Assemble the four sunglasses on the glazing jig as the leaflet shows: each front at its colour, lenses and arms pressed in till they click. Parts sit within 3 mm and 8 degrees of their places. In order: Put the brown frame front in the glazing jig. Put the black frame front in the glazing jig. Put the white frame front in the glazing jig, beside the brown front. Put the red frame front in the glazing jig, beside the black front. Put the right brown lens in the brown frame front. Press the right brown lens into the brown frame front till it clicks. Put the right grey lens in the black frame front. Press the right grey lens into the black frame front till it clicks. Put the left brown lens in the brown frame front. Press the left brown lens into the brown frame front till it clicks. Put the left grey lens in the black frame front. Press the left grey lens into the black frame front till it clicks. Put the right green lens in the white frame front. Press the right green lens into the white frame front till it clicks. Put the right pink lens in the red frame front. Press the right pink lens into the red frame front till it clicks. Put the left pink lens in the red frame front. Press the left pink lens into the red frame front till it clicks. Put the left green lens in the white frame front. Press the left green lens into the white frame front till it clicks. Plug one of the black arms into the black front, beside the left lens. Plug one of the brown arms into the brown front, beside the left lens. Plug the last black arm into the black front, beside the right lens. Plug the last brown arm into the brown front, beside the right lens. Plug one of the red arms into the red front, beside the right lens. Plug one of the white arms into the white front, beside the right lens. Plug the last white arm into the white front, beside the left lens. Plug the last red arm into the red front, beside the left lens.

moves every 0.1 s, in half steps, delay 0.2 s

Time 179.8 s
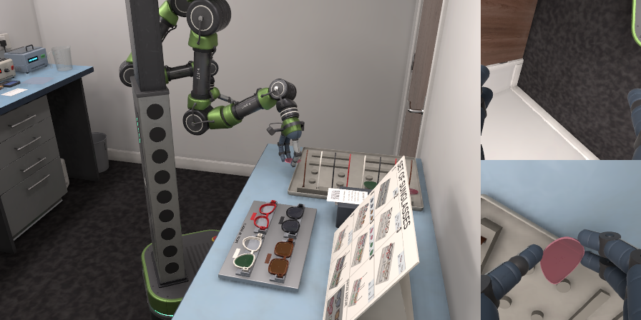C525 R533661591499600498471502596034t500474645i512524647m488525646e457641642 L477676745554584500416553493126t500575645i512426647m488426647e379620724

R378480376502572501500
R395482361500574500500
R413486347500576500500
R434490336499578502500
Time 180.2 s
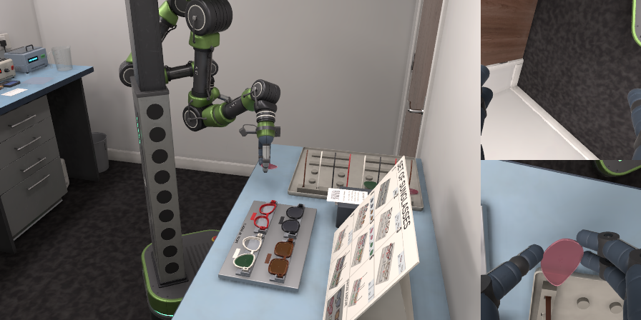C525 R513658573499600500510500599032t500475645i512523646m488525646e462641645 L478677745554584500416553493126t500575645i512426647m488426647e379620724

R456494327500578500500
R484502324500578500500
R506510325500576500500
R525524340499572502500
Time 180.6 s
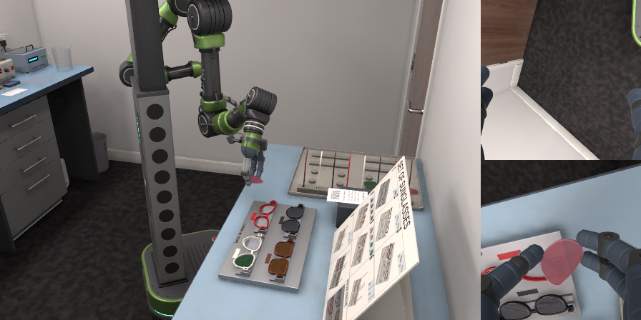C525 R505657546500600501551499586032t500475645i512523646m488525646e477642627 L478676745554584500416553493126t500575645i512426647m488426647e379620724

R535536360497566500500
R532544403497548500500
R521544443497530500500
R510532477
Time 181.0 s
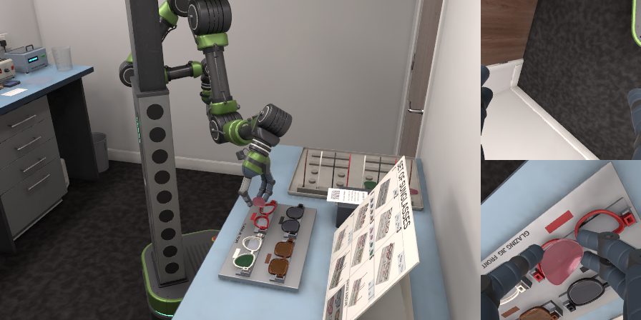C525 R510663523500600501578499562032t500475645i512523646m488525646e487637606 L478676744554584500416553494126t500575645i512426647m488426647e379620724

R503516492
hold
hold
hold
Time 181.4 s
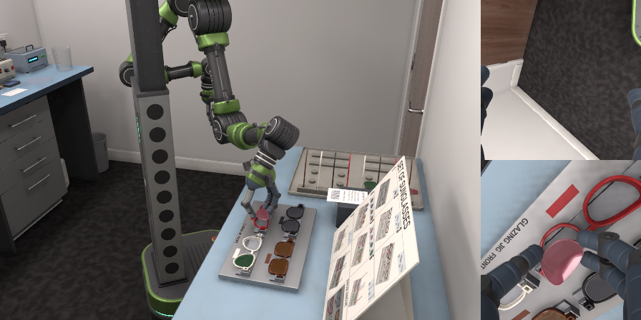C525 R511667520500600501582500557032t500475645i512523646m488525646e488636604 L478676745554584500416553493126t500575645i512426647m488426647e379620724

R496508505498506499500
R494514508498510499500
R494518508498510499500
R496516505
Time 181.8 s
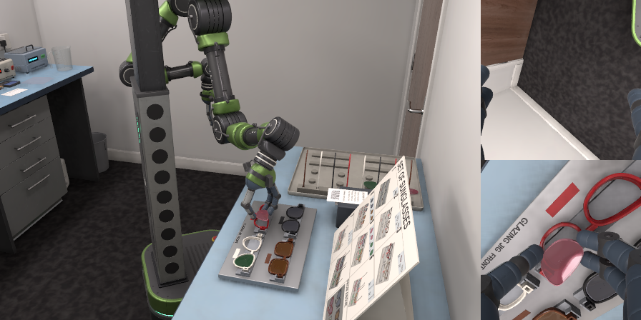C525 R511668520500600500583500555032t500475645i512523646m488525646e488636604 L478676744553584500416553494126t500575645i512426647m488426647e379620724

R499512504
hold
R500502503
hold
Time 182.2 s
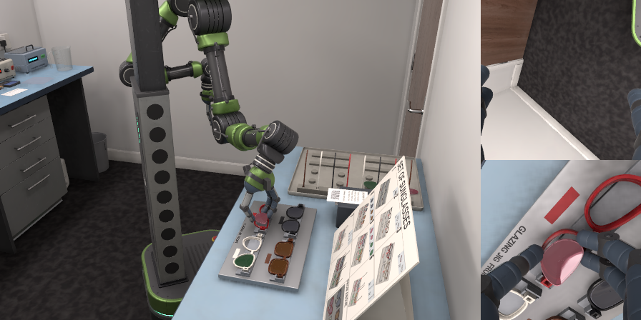C525 R510670521501600500585500553032t500475645i512523646m488525646e488636605 L478676744554584500416553494126t500575645i512426647m488426647e379620724

hold
Rt500502500i500499500m500498500
Rt500501500i500500501m500500501
Rt500498500i500502500m500502500
Rt500497500i500503500m500503500
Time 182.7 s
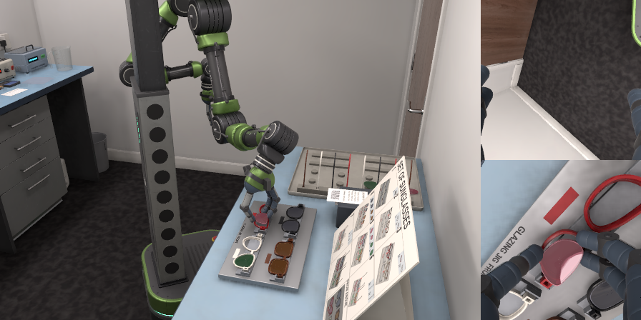C525 R510670521501600500585499553033t500474645i512523646m488525646e488636605 L478676744554584500416553494126t500575645i512426647m488426647e379620724

Ri500503500m500503500
Ri500503500
Rm500501500
Ri500503501
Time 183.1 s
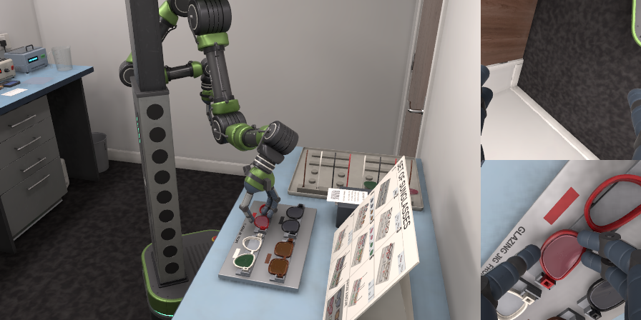C525 R510670521501600500585499553037t500472645i512524646m488528646e488636605 L478676744554584500416553494126t500575645i512426647m488426647e379620724

R499496502i500504501
R499492502
R499488502t500499500
Rm500501500
hold
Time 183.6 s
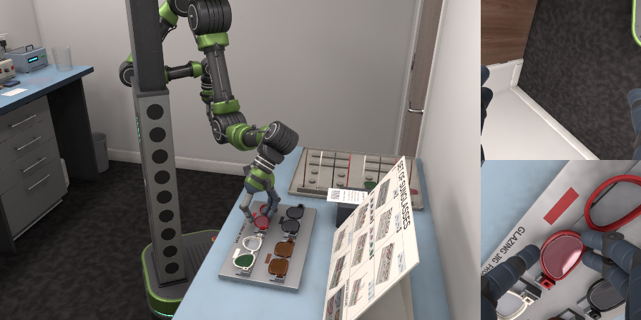C525 R510670521501600500585499553039t500471645i512528647m488528646e488636605 L478676744553584500416553494126t500575645i512426647m488426647e379620724

hold
hold
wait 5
R514496505502500497500
R527496508505500494500
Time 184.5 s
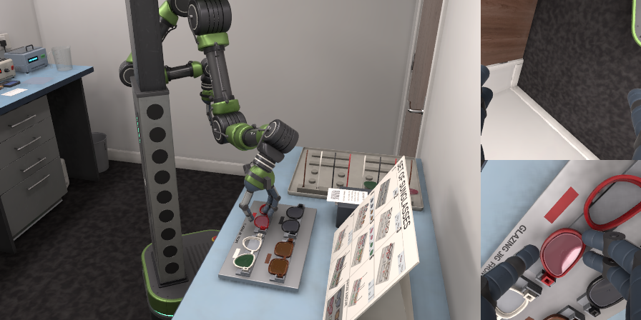C525 R510669521501600500585500553041t500471645i512528647m488528646e488636605 L478676744553584500416553494126t500575645i512426647m488426647e379620724

R540496510506500489500
R541498509507500488500
R531506506
R516514505
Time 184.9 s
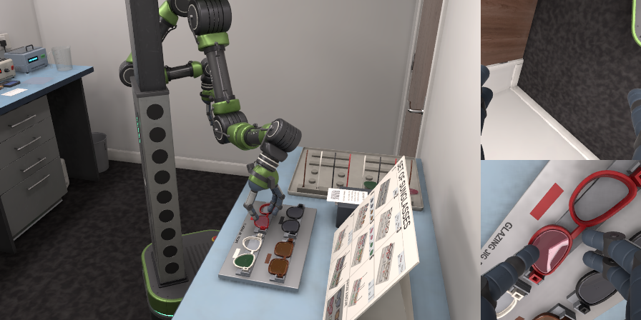C525 R516669522505600503585494553041t500471645i512528647m488528646e489636603 L478676744553584500416553494126t500575645i512426647m488426647e379620724

R505518504502500497500
R502518504
R500524503
R500528503
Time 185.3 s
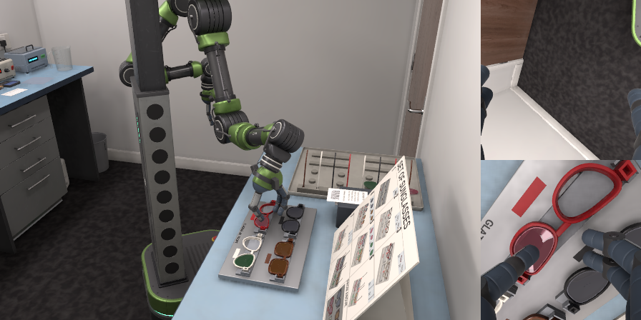C525 R518670522507600503585492553040t500471645i512528647m488528646e490635603 L477676745554584500416553493126t500575645i512426647m488426647e379620724

R502528504
R502524504t500498502
R505510504504500498500
R502498504t500497503
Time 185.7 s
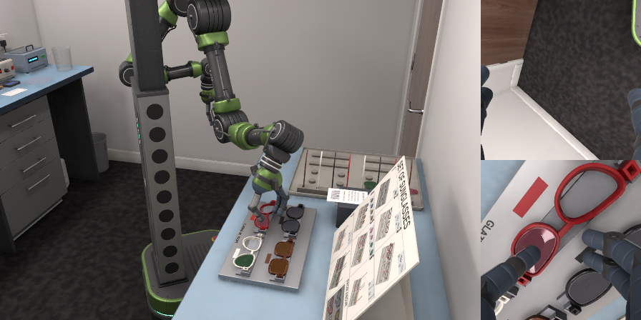C525 R517671522507600503585493553039t500472644i512528647m488528646e490635603 L477677745554584500416554493126t500575645i512426647m488426647e379620724

R502496504
Rt500498502
hold
hold
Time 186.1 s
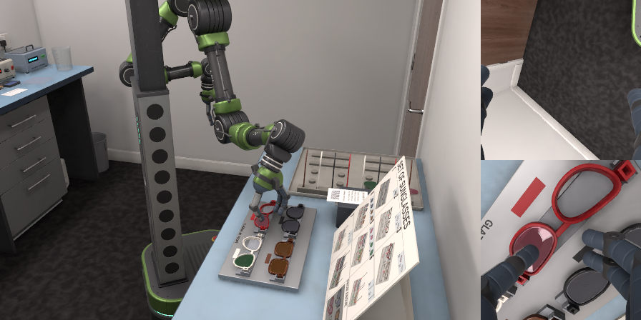C525 R518670522507600504585492553041t500470646i512528647m488528646e490635603 L478676744553585500416553493126t500575645i512426647m488426647e379620724

hold
R499492502
R499484502
R499478502t500500499
R499476502t500501499
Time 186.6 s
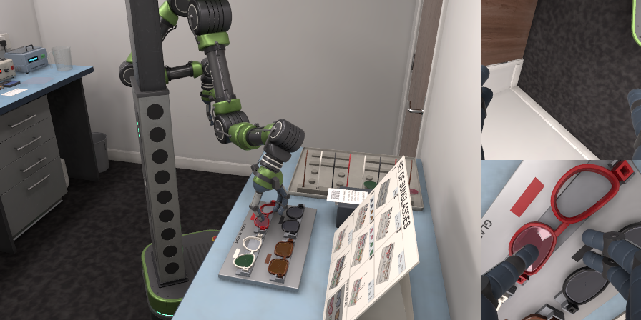C525 R518669522507600504585491553042t500469647i512528647m488528646e490635603 L478676744554584500416553494126t500575645i512426647m488426647e379620724

R499482502t500501499
hold
hold
hold
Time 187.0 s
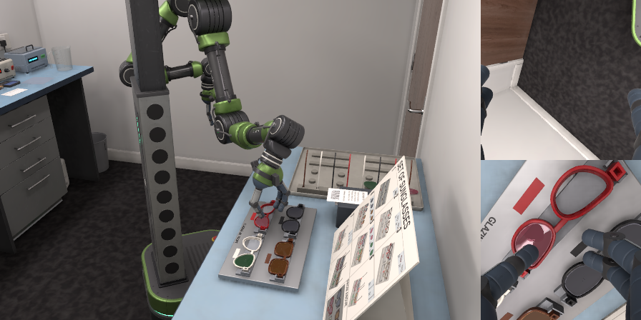C525 R518666522508600504585491553041t500470646i512528647m488528646e490635602 L478676744553584500416553494126t500575645i512426647m488426647e379620724

hold
Rt500498500i500503500m500502501
Rt500487503i500513503m500513503
Rt500472503i500529503m500529503
Rt500463501i500537501m500535501
Rt500468497i500533497m500533497
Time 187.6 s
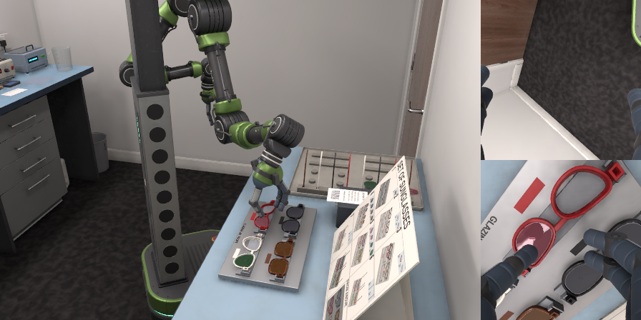C525 R518666522508600505585491553056t500463648i512536649m488536649e490635602 L478676744553584500416553494126t500575645i512426647m488426647e379620724

Rt500480496
hold
hold
hold
